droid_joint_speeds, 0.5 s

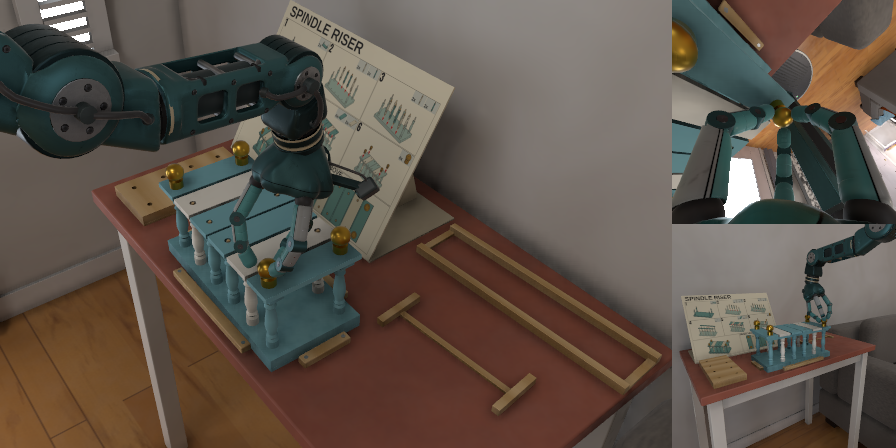R joints -80 45 37 2 -69 170, 166 472 171, 0 -45 -89, 0 -89 45, 27, tips 0 -22 152, 16 9 151, -21 12 154. Torso joints 823. Base. Camera 609 -45 763, -44 65 -62, 82 57 1

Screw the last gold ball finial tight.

[0.05, -0.29, 1.03, 0.03, -0.64, -0.02, 0.67, 0.000, -0.017, 0.000, 0.020, 0.011, 0.003, -0.012, 0.007, -0.002, 0.000, 0.000, 0.000, 0.000]
